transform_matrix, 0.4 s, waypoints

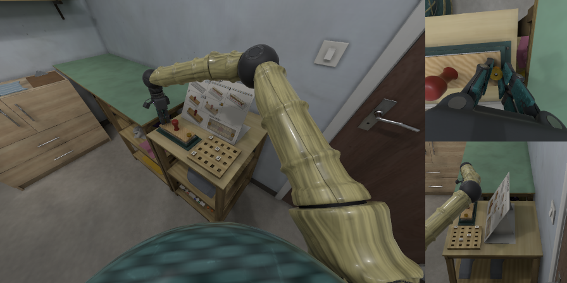R 818 215 68, 0 0 -100, 89 45 0, 21. Head -5 46. Camera 131 -7 566, 70 -6 -71, -8 -100 0
matrix: -0.447 0.895 -0.004 0.818 0.895 0.447 0.000 0.215 0.002 -0.003 -1.000 0.068; gripper: 0.021
head: -0.083 0.795

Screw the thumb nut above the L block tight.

matrix: 0.349 0.937 -0.006 0.817 0.937 -0.349 -0.007 0.214 -0.008 -0.003 -1.000 0.069; gripper: 0.011
